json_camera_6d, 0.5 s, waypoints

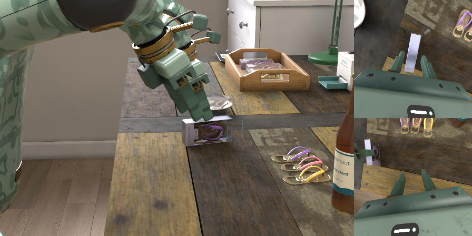R 22 -16 1038, 43 77 47, 44 27 -85, 42. L 55 -15 1257, 35 85 38, 29 29 -91, 43. Camera 1196, -1 -95 -30
{"right": {"position": [0.022, -0.016, 1.038], "rotation": [0.789, -0.571, 0.227, 0.443, 0.273, -0.854], "gripper": 0.042}, "left": {"position": [0.055, -0.015, 1.257], "rotation": [0.890, -0.431, 0.147, 0.291, 0.291, -0.911], "gripper": 0.043}}

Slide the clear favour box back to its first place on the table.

{"right": {"position": [0.022, -0.016, 1.038], "rotation": [0.789, -0.571, 0.227, 0.443, 0.273, -0.854], "gripper": 0.042}, "left": {"position": [0.053, 0.007, 1.263], "rotation": [0.886, -0.438, 0.155, 0.303, 0.294, -0.906], "gripper": 0.043}}
